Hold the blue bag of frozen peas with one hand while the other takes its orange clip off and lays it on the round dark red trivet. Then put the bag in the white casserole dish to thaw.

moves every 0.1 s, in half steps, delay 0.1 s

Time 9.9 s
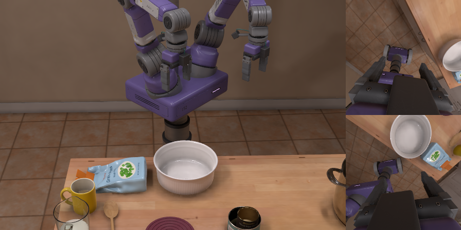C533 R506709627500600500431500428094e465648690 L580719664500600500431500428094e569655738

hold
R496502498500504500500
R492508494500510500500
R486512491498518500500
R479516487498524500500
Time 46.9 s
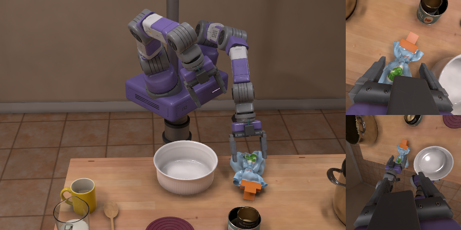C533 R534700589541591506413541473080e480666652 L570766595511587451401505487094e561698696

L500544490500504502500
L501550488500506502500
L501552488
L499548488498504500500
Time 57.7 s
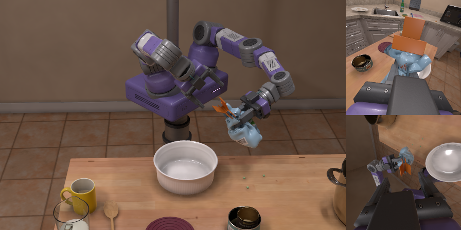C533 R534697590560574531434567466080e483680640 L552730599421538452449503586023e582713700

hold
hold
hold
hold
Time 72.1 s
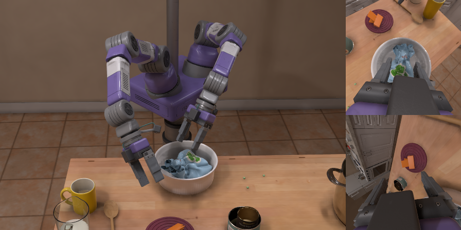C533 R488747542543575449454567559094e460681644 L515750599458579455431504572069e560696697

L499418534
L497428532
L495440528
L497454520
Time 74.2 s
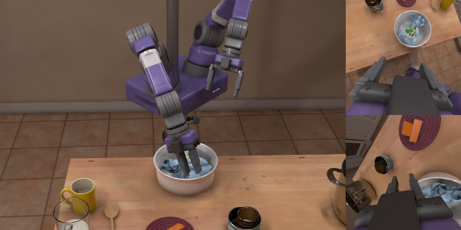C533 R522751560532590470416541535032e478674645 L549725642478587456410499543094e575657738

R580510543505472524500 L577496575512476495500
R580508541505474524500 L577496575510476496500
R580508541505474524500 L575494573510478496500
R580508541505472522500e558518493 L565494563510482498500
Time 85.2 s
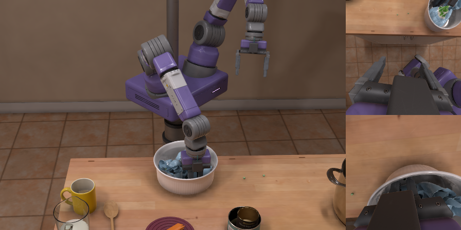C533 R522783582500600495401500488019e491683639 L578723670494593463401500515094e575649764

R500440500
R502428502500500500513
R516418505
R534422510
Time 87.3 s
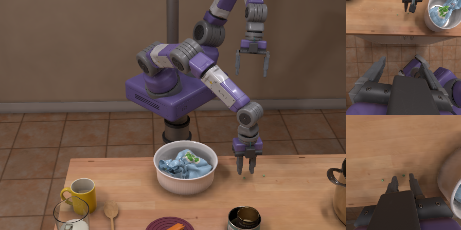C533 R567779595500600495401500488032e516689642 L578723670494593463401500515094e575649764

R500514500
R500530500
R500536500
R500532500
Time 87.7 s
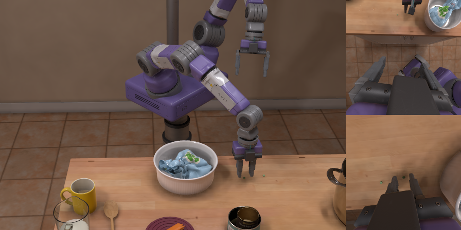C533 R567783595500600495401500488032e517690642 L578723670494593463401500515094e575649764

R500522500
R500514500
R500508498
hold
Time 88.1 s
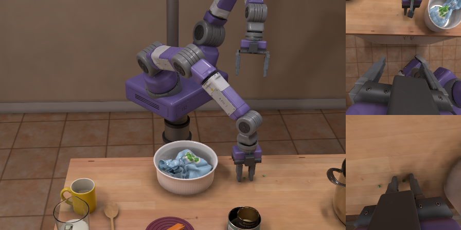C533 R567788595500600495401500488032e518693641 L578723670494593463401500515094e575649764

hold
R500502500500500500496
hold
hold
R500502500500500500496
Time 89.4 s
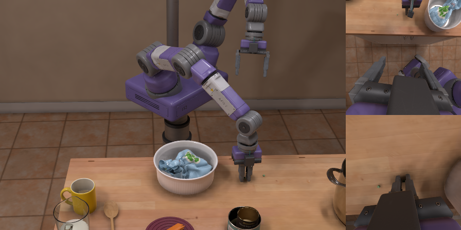C533 R567788595501600495401500488014e518693641 L578723670494593463401500515094e575649764

hold
R500502498500500500497
hold
hold
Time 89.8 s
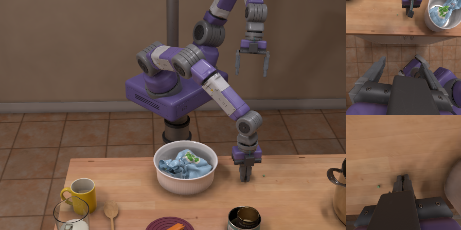C533 R567788595501600495401500488008e518693641 L577723670494593463401500515094e575649764

hold
R500502500498500500497
hold
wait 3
R500502500500500500506
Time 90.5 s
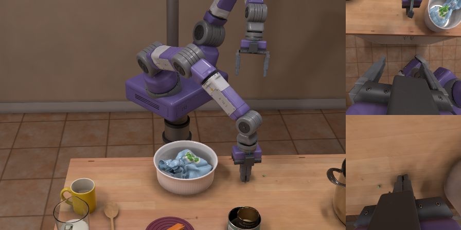C533 R567788595501600494401500488006e518693641 L578723670494593463401500515094e575649764

hold
hold
hold
hold
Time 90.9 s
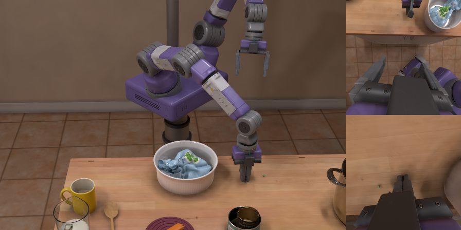C533 R567788595501600494401500488007e518693641 L578723670494593463401500515094e575649764

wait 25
R500488500
R500472500
R496450498
R490436498
R478420493
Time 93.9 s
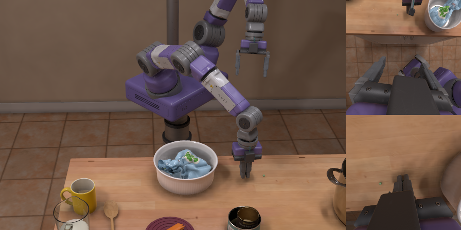C533 R567782595501600494401500488007e516690642 L578723670494593463401500515094e575649764

R465414488
R447424484
R431440481502502500500
R417464476
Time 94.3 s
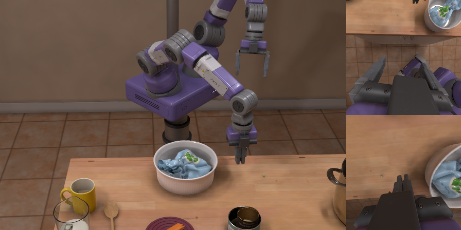C533 R559765592501600494401500488007e509680645 L578723670494593463401500515094e575649764

R409486472
R407498470
R407504470
R413520474
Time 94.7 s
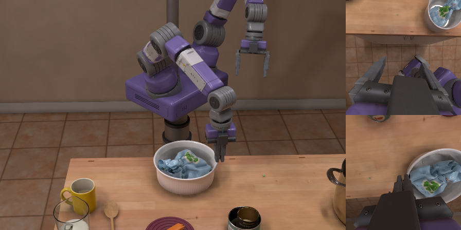C533 R540760586501600495401500489007e497675645 L578723670494593463401500515094e575649764

R425540477e459512488
R453566486
R482582493
R498576498
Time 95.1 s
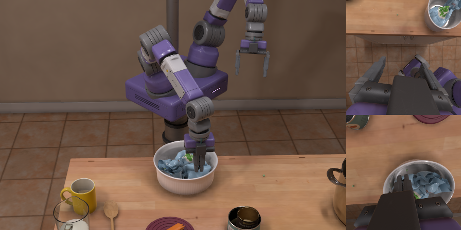C533 R525768582501600495401500489007e489677642 L577723670494593463401500515094e575649764

R502560500
R500540500
R500526500500500500513
hold
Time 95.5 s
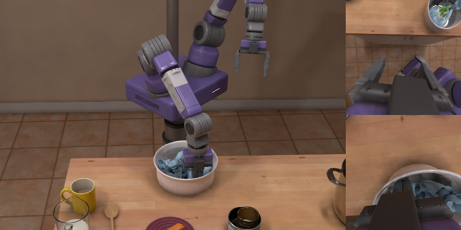C533 R524782582501600495401500489007e491683639 L577723670494593463401500515094e575649764

hold
hold
hold
hold
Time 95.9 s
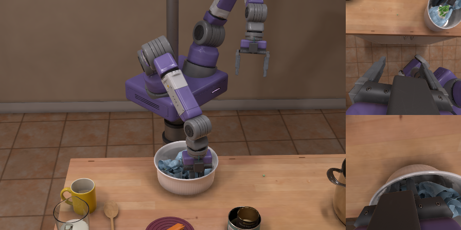C533 R524783582501600495401500489019e491684638 L577723670494593463401500515094e575649764

R504500498
hold
hold
R504482498
R504460498
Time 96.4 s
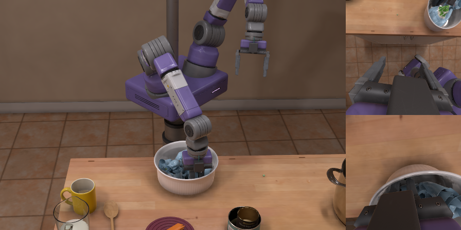C533 R524783582501600495401500489019e491684638 L577723670494593463401500515094e575649764

R504436498
R506420502498500500513
R520416507
R543424512
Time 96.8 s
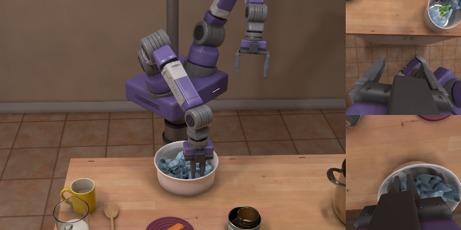C533 R525771581501600494401500489019e490678642 L578723670494593463401500515094e575649764

R573452519
R593482524
R601498528
R601500528
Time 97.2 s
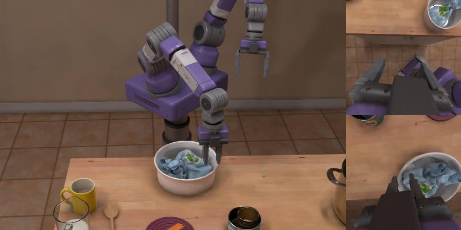C533 R539760585500600494401500489032e497675645 L577723670494593463401500515094e575649764

R601500528
R601502528
R601506528
R597516526
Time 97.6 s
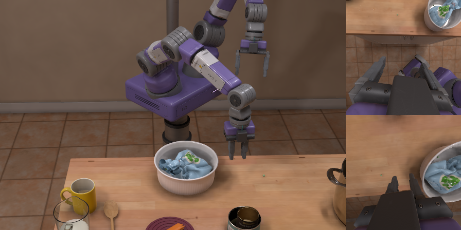C533 R561760592500600494401500489032e510680645 L577723670494593463401500515094e575649764

R585542522
R569566517
R549570512e534554493
R532562509500500498500e522544493
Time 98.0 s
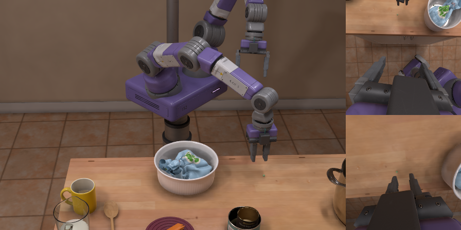C533 R580768597500600495401499489032e524690646 L578723670494593463401500515094e575649764

R518544505
R512528503
R506512500
R502504500
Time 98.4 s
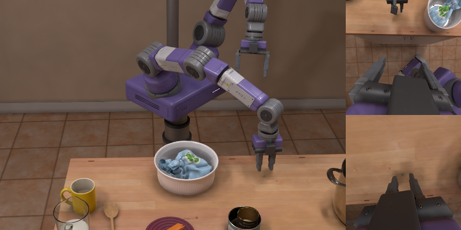C533 R585779598501600495401500489032e528698645 L578723670494593463401500515094e575650764

hold
hold
R500516500
R500530500
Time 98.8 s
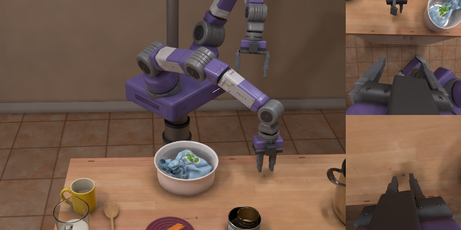C533 R586779598501600495401500489032e529698645 L578723670494593463401500515094e575650764

R498536500
R500532500
R500524500
R500514500
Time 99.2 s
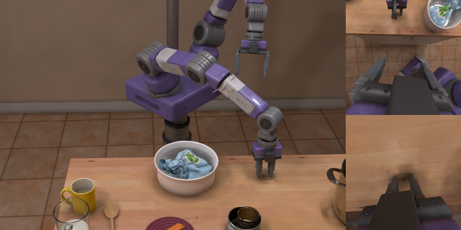C533 R585787598501600495401500489032e529702645 L577723670494593463401500515094e575650764

R500506500
hold
R500502500500500500496
hold
hold
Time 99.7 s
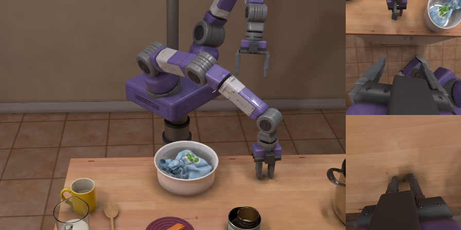C533 R585788598501600495401500489032e530703644 L578723670494593463401500515094e575650764

R502502500500500500496
hold
R502502500500500500496
hold
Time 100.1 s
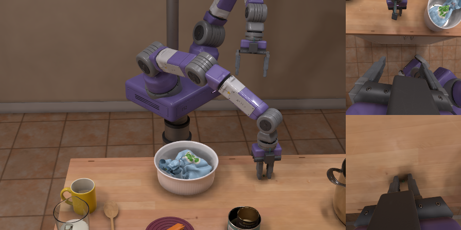C533 R585788598501600495401500489021e530703645 L577723670494593463401500515094e575650764

R500502500500500500496
hold
R500502500500500500496
hold
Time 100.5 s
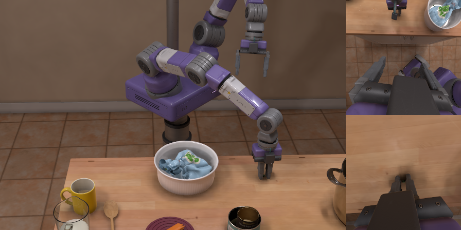C533 R585788598501600495401500489013e530703645 L578723670494593463401500515094e575650764

R500502500500500500497
hold
R500502500500500500497
hold
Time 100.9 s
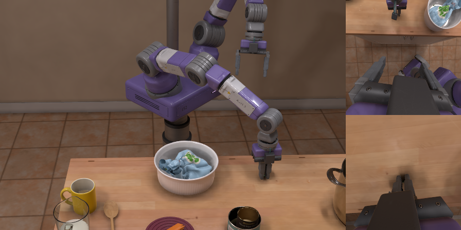C533 R585788598501600495401500489008e530703645 L578723670494593463401500515094e575650764

hold
hold
R500502500500500500497
hold
hold
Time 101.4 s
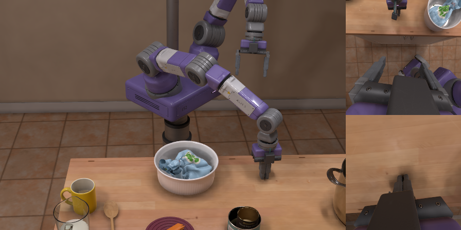C533 R585788598501600495401500489007e530703644 L578723670494593463401500515094e575650764

hold
hold
R500502500500500500506
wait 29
R500486500
R500468500
R494446498
R484432497
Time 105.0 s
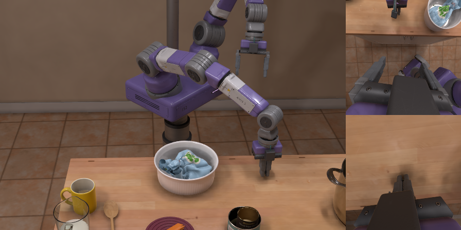C533 R585783598501600495401500489007e529701645 L578723670494593463401500515094e575650764

R464418492
R445416486
R427426483
R415444482
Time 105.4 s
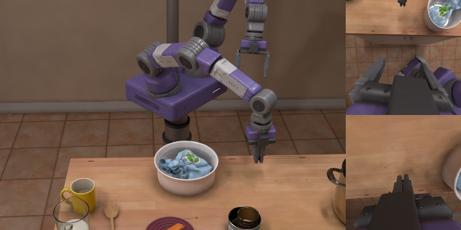C533 R576766596501600494401500489007e522689646 L578723670494593463401500515094e575650764

R403468476
R397488474
R395498475
R395500475
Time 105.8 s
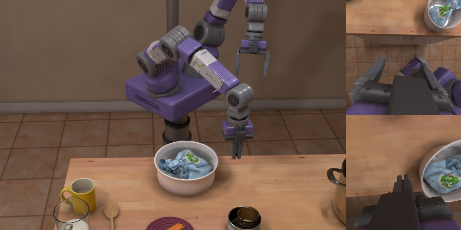C533 R554760591501600495401500489007e507678646 L578723670494593463401500515094e575650764

R395500477e434482497
R397502476
R399514476
R409530478
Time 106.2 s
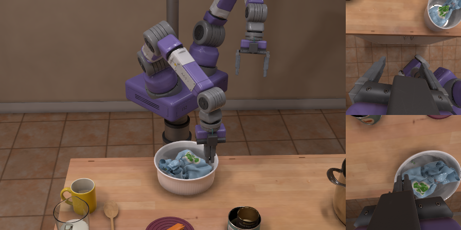C533 R532760585501600495401500489007e493674645 L577723670494593463401500515094e575649764

R441560485
R474584493
R494584498
R500566500
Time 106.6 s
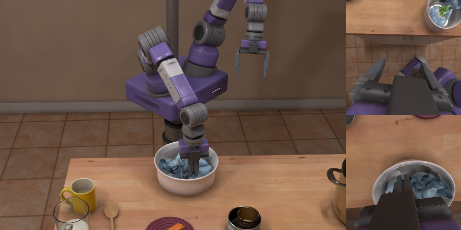C533 R521774583501600495401500489007e488677642 L577723670494593463401500515094e575649764

R500544500
R500526500500500500513
R500510500
hold
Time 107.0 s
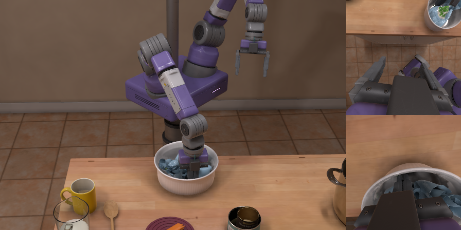C533 R521783583501600495401500489007e489682639 L577723670494593463401500515094e575649764

R500500500
hold
hold
hold
